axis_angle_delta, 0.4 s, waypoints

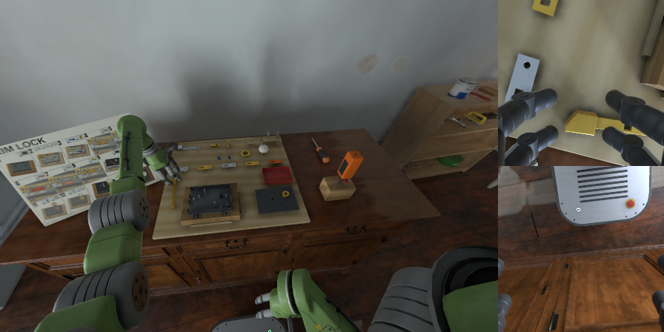R 181 -120 885, 0 0 -100, 9 100 0, 126, tips 18 -74 147, 18 74 147, -18 74 147, -18 -74 147. L 662 241 1005, 0 -27 -96, -96 -26 7, 40, tips 18 28 147, 18 -28 147, -18 -28 147, -18 28 147. Base. Camera 112 -9 1617, 68 -8 -73, -12 -99 0

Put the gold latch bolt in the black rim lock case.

right position: 0.0 0.0 0.0
left position: 0.0 0.0 -1.9; rotation: 0.59 -0.29 -0.75 0.3; gripper: 4.0; thumb: 0.0 0.0 0.0; index: 0.0 0.0 0.0; middle: 0.0 0.0 0.0; ring: 0.0 0.0 0.0
base: 0.0 0.0 0.0
